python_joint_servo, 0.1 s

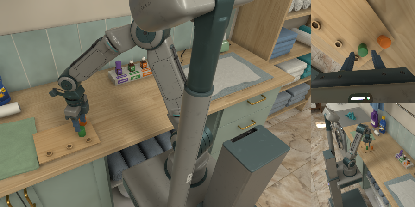R joints -15 25 29 112 -15 46 2, 419 286 70, 0 2 -100, 77 -64 -1, 44. Torso joints 523. Base. Camera -323 397 778, 64 -41 -64, -51 -86 4
arm.servo_j([-0.255, 0.430, 0.507, 1.956, -0.270, 0.809, 0.029])
arm.gripper.move(0.044)
torso.move(0.523)
base.move(0.000, 0.000, 0.000)

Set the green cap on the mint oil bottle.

arm.servo_j([-0.258, 0.436, 0.503, 1.961, -0.275, 0.798, 0.033])
